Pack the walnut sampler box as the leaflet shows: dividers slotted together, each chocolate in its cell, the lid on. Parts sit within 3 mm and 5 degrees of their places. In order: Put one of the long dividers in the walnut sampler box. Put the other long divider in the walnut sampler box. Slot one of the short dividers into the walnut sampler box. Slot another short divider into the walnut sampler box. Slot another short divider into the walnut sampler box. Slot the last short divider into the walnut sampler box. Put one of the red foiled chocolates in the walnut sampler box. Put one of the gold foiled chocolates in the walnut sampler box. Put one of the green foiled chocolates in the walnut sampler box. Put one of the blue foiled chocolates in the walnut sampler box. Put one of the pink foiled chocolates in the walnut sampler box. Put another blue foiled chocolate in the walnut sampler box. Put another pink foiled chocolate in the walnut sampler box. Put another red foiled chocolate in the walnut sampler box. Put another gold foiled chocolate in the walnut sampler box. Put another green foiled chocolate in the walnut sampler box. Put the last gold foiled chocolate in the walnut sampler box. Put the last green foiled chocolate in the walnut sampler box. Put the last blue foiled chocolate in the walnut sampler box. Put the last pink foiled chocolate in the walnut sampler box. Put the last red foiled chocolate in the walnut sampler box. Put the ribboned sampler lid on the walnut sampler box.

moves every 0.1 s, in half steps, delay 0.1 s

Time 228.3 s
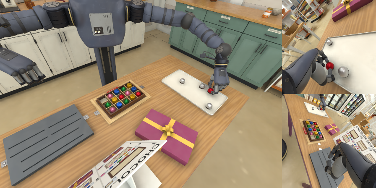C546 R408581344500600500598500481000t517535607i518558608m507543574r490540566l479539560e330559396 L606624387500600500506500600013t517473607i517434608m507456568r490460561l479460555e579564482

L476442496
L448444492
L418452487r500499499
L398472485
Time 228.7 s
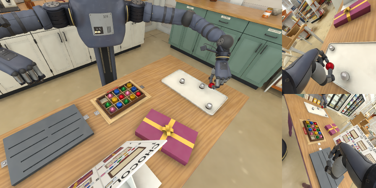C546 R408581344500600500598500481000t517535607i518558608m507543574r490540566l479539560e330559396 L603614386500600500506500600013t518473607i517435608m507455566r490459560l479460553e579561485

L390490483502500502500
L388500481e500494494
L388500481e500492486
L386500481e500494480
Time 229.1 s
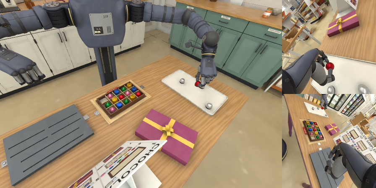C546 R408581344500600500598500481000t517535607i518558608m507543574r490540566l479539560e330559396 L578609382500600500506500600013t518473607i517435608m507455566r490459559l479460553e579560486

L386500483
L386500483
L388500481
L388500481
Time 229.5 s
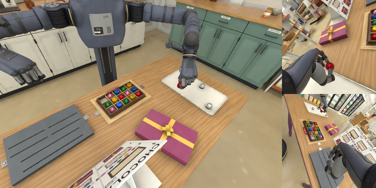C546 R408581344500600500598500481000t517535607i518558608m507543574r490540566l479539560e330559396 L554609379500600500506500600013t518473607i517435608m507455566r490459559l479460553e579559479

L386500483
L386500483
L388498481e477500424
L388498481e469498416
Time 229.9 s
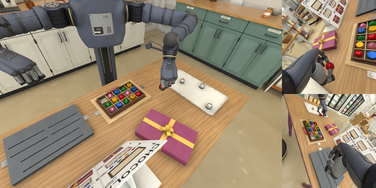C546 R408581344500600500598500481000t517535607i518558608m507543574r490540566l479539560e330559396 L530610375500600501506499600013t518473607i517435608m507455566r490459559l479460553e576561466

L386500483e463502414
L386502483e457508414
L388498483e447508412
L388500483e443504414
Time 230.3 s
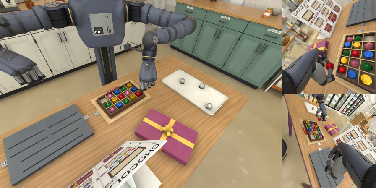C546 R408581344500600500598500481000t517535607i518558608m507543574r490540566l479539560e330559396 L506610371500600501506499600013t518473607i517435608m507455566r490459559l479460553e569561448

L386500483e431502413
L386498481e425502417
L388500481e419502423
L394512485
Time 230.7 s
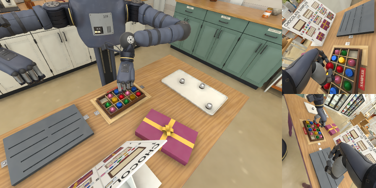C546 R408581344500600500598500481000t517535607i518558608m507543574r490540566l479539560e330559396 L481609367500600501506499600013t518473607i517435608m507455566r490459559l479460553e555562430

L404522487
L430530491
L458532494
L484520498498500500500
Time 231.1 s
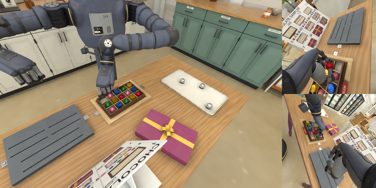C546 R408581344500600500598500481000t517535607i518558608m507543574r490540566l479539560e330559396 L461614364500600501506499600013t518473607i517435608m507455566r490459559l479460553e539565418

hold
L502500500
hold
L500500500
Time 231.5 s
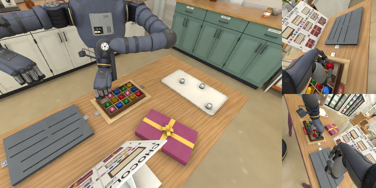C546 R408581344500600500598500481000t517535607i518558608m507543574r490540566l479539560e330559396 L459616364500600500506500600013t518473607i517435608m507455566r490459559l479460553e537567417

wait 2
L500510502
L500520502
L500524502
L500524500
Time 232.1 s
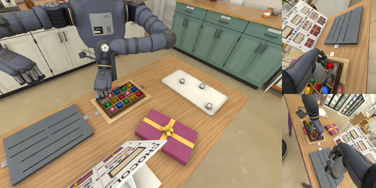C546 R408581344500600500598500481000t517535607i518558608m507543574r490540566l479539560e330559396 L459618364500600500506500600013t518473607i517435608m507455566r490459559l479460553e537568418

L500522500e498506500
L500518502
L500510500t500499500i500501500
L500504500t500501500i500499500
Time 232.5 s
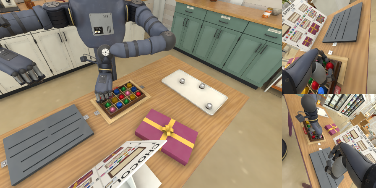C546 R408581344500600500598500481000t517535607i518558608m507543574r490540566l479539560e330559396 L459623364500600500506500600013t518473607i517435608m507455566r490459559l479460553e537570418

Lt500503500i500498500
Lt500504500i500496500
Lt499503500i499495500m500501503r500500502l500500502
Lm500501505l501502503
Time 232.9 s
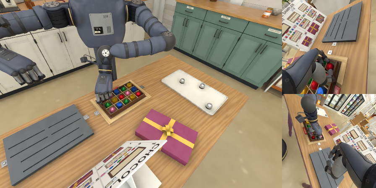C546 R408581344500600500598500481000t517535607i518558608m507543574r490540566l479539560e330559396 L459624364500600500506500600017t518476607i517432608m507455566r490459559l479460553e537570418

Lm500500506l501502503
Lm500500505r500500502l500501503
Ll500500502
Lr500500502
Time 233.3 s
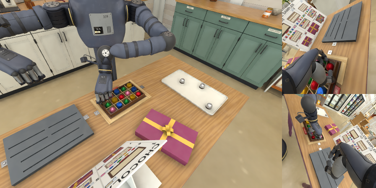C546 R408581344500600500598500481000t517535607i518558608m507543574r490540566l479539560e330559396 L459624364500600500506500600020t517477607i517429608m507456573r490459562l479462556e537570418

Lr500500502l500500502
hold
Lr500500502
L502488500r500501501
L502476500r500501501
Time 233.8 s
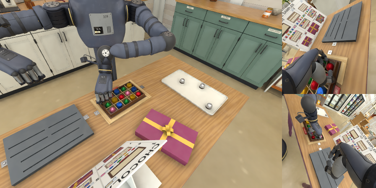C546 R408581344500600500598500481000t517535607i518558608m507543574r490540566l479539560e330559396 L459623364500600500506500600020t517477607i517429608m507456574r490459565l478462559e537570418

L500466500r500501501
L500464502
L500466502
L500472500
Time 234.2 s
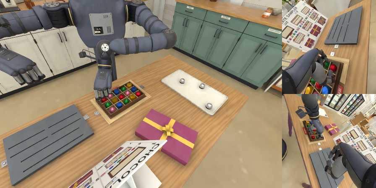C546 R408581344500600500598500481000t517535607i518558608m507543574r490540566l479539560e330559396 L459616364500600500506500600020t517477607i517429608m507456574r490460566l479461559e537567418

L500484500
L500494500
hold
hold
Lt504498501i500497502m500500501
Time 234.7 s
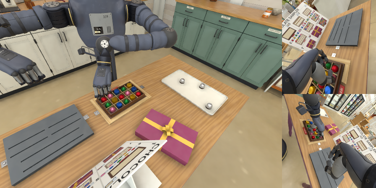C546 R408581344500600500598500481000t517535607i518558608m507543574r490540566l479539560e330559396 L459613364500600500506500600020t517477607i517429608m507456574r490460566l479461559e537565417

Lt526485503i499480507m499501515r500501505l500500502
Lt544466496i501459507m497472546r498491535l500500514
Lt545449482i507441492m497419544r494448554l492477540
Lt523441469i508455487m499398514r492404530l483434536
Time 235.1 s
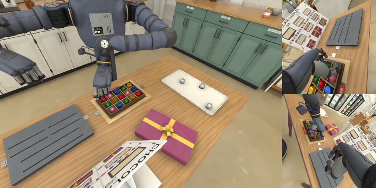C546 R408581344500600500598500481000t517535607i518558608m507543574r490540566l479539560e330559396 L459613364500600500506500600020t552456609i516397617m504446609r490459589l479462569e537565417

Lt495449469i509472483m501424486r495411500l479421510
Lt489470479i505489490l485442487
Lt495490491i502498499m500494494
Lt499507505i494522518m499520512r500507504l499496497
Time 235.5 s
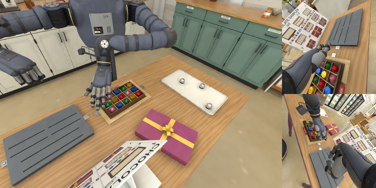C546 R408581344500600500598500481000t517535607i518558608m507543574r490540566l479539560e330559396 L459613364500600500506500600028t561399574i526359599m504353608r483362605l458382590e537565417

Lt493522514i491556530m499568515r502549516l502517510
Lt481535514i492580522m501596482r505588493l512559511
Lt469543502i498571506m503576454r506581460l519577480
Lt470536493i501540497m502534454r505545447l516557460
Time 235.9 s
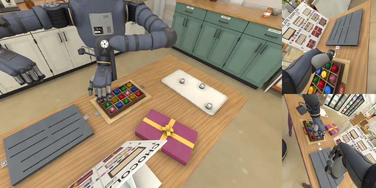C546 R408581344500600500598500481000t517535607i518558608m507543574r490540566l479539560e330559396 L459614364500600500506500600000t547425588i516425629m505440610r486435612l465422603e537565417

Lt481522494m501506478l510521463
Lt490511496i500504499m500501494
Lt496504499m500500498l501500495
L500494500t498502499
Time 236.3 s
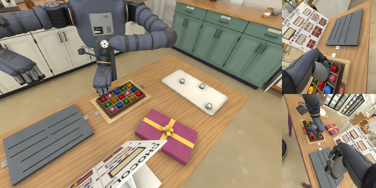C546 R408581344500600500598500481000t517535607i518558608m507543574r490540566l479539560e330559396 L459613364500600500506500600000t523454581i518451625m506456575r490460567l477462561e537565417

L500482502t499501499
L504482510
L514496526e518490510
L518514532
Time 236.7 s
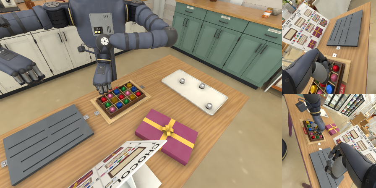C546 R408581344500600500598500481000t517535607i518558608m507543574r490540566l479539560e330559396 L460611365500600500506500600000t521456580i518452625m506456575r490460566l478462560e538564417

L514528526
L506528516
hold
L500504500
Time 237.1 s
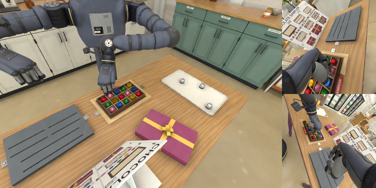C546 R408581344500600500598500481000t517535607i518558608m507543574r490540566l479539560e330559396 L462616370500600500506500600000t521456580i518452625m506456575r490460566l478462560e542566420

L500500500
hold
L500504500
L502510500
L502516500
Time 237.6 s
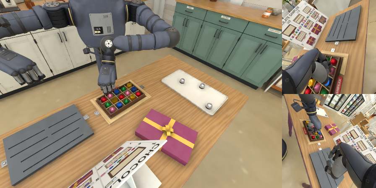C546 R408581344500600500598500481000t517535607i518558608m507543574r490540566l479539560e330559396 L462616370500600500506500600000t521456580i518452625m506456575r490460566l478462560e542566420

L502516500
L502512500
L504506500
L506502502
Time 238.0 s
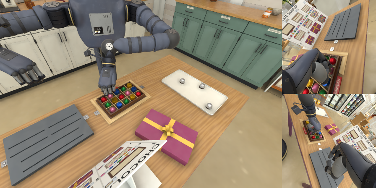C546 R408581344500600500598500481000t517535607i518558608m507543574r490540566l479539560e330559396 L463619370500600500506500600000t521456580i518452625m506456575r490460566l478462560e542568420

L506500502
hold
hold
L500498500
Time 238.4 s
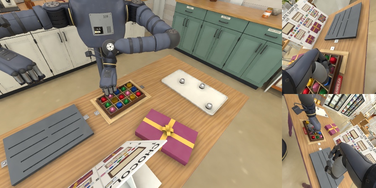C546 R408581344500600500598500481000t517535607i518558608m507543574r490540566l479539560e330559396 L464619370500600500506500600000t521456580i518452625m506456575r490460566l478462560e543568421

L498494500
L498484500
L498476500
L500468492
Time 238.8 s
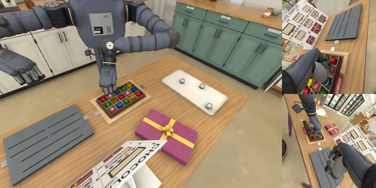C546 R408581344500600500598500481000t517535607i518558608m507543574r490540566l479539560e330559396 L464618370500600500506500600000t521456580i518452625m506456575r490460566l478462560e542568421

L500464482
L500466474
L500470472
L500476478e494480494
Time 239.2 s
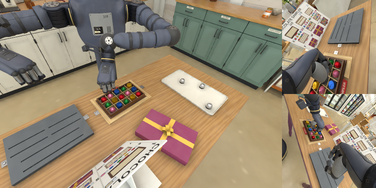C546 R408581344500600500598500481000t517535607i518558608m507543574r490540566l479539560e330559396 L463610366500600500506500600000t521456580i518452625m506456575r490460566l478462560e542564420

hold
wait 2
L502500500
hold
hold
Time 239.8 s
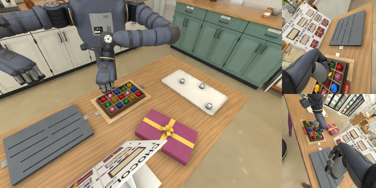C546 R408581344500600500598500481000t517535607i518558608m507543574r490540566l479539560e330559396 L464608364500600500506500600000t521456580i518452625m506456575r490460566l478462560e541562419

hold
L510486494500496500500
L524474486500492500500
L548474470500484500500
L570482455500478500500
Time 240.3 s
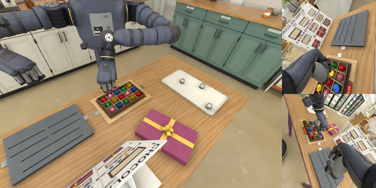C546 R408581344500600500598500481000t517535607i518558608m507543574r490540566l479539560e330559396 L466605362500600500503500600000t521456580i518452625m506456575r490460566l478462560e542560419

L586490447500472500500
L590496445500470500500e520490514
L590500443500470500500
L590500443500470500500
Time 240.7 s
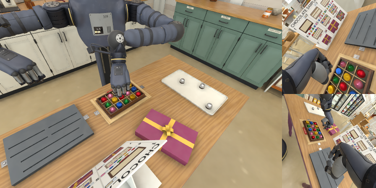C546 R408581344500600500598500481000t517535607i518558608m507543574r490540566l479539560e330559396 L482603352500600500484500599000t521456580i518452625m506456575r490460566l478462560e546559422

L590500443500470500500
L590500443498470500500
L590500443498470498500
L590500443500470498500e486492488
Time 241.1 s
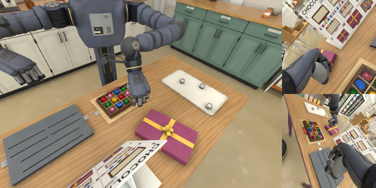C546 R408581344500600500598500481000t517535607i518558608m507543574r490540566l479539560e330559396 L502603340499600501463499593000t521456580i518452625m506456575r490460566l478462560e547559423

L590498443500470498500e482488486
L590500443498470500500
L586508445498472500500
L578514451498474498500
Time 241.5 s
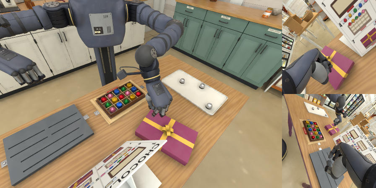C546 R408581344500600500598500481000t517535607i518558608m507543574r490540566l479539560e330559396 L521603327499600501444499583000t521456580i518452625m506456575r490460566l478462560e543558420

L554522466498480498500
L530526478498488498500
L514518490
L504506498
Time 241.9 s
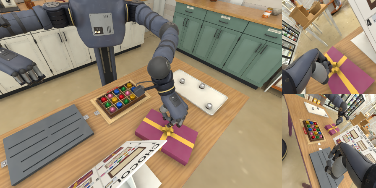C546 R408581344500600500598500481000t517535607i518558608m507543574r490540566l479539560e330559396 L533607319500600500432500573000t521456580i518452625m506456575r490460566l478462560e537560416

L500500502500500500500
hold
hold
L498500500
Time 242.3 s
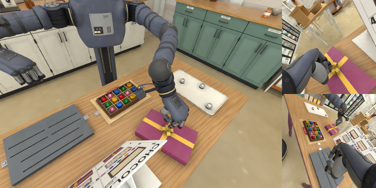C546 R408581344500600500598500481000t517535607i518558608m507543574r490540566l479539560e330559396 L534608319500600500432500573000t521456580i518452625m506456575r490460566l478462560e536560416

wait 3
Lt499500508i499491502m500500504
Lt498508529i500472504m499495522
Lt495533542i502460503m499478541
Lt495551533i505452498m500446543l501499500
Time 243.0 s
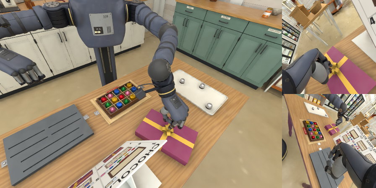C546 R408581344500600500598500481000t517535607i518558608m507543574r490540566l479539560e330559396 L534608319500600500432500573000t520456591i517444627m506456582r490460566l478462560e536560416

Lt497545515i503465496m501449527
Lt499527500i505478495m501462508
Lt499511498m501483500
hold
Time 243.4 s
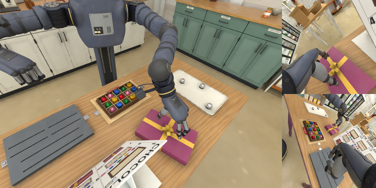C546 R408581344500600500598500481000t517535607i518558608m507543574r490540566l479539560e330559396 L534608319500600500432500573087t516505625i521401626m506405626r490460566l478461560e536560416

hold
hold
hold
L500510500t500493501i500505499m500508500
L498520500t500489501i500509499m500512500
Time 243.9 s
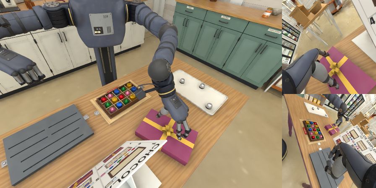C546 R408581344500600500598500481000t517535607i518558608m507543574r490540566l479539560e330559396 L534608319500600500432500573096t515512623i524399626m506394625r490460566l478461560e536560416

L498526500t500486501i500509499m500512500
L498524500t500487500i500509500m500512500
L498522500t500495500i500503500m500503500l500500499
L500520500t500497500i500504500m500502500l501500500
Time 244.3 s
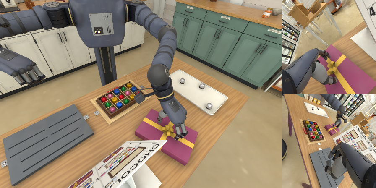C546 R408581344500600500598500481000t517535607i518558608m507543574r490540566l479539560e330559396 L533613319500600500432500573070t515496624i524411625m506410625r490460566l478461560e536563416

L500512500t500496500m500501500
Lt500490500i500504500m500505500r500500498l501500499
Lt500498500i500502500m500501500r501500500l500501500
Lt500495500i500505500m500504500r500500499l500500499
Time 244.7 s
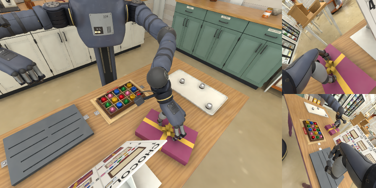C546 R408581344500600500598500481000t517535607i518558608m507543574r490540566l479539560e330559396 L533616319500600500432500573061t515489624i524414625m506413625r490460565l479461559e536564416

Lt500498500m500503500r500500501l500500501
Lt500496500i500505500m500505500
Lt500496500i500505500m500505500
Lt500496500i500505500m500505500
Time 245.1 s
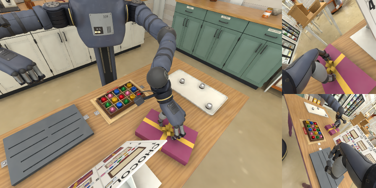C546 R408581344500600500598500481000t517535607i518558608m507543574r490540566l479539560e330559396 L533616319500600500432500573054t515487624i524419625m506417625r490460566l479461560e536564416

Lt500496500i500505500m500505500
Lt500497500i500505500m500505500
Lt500497500i500504500m500505500
Lt500501500i500499500m500505500
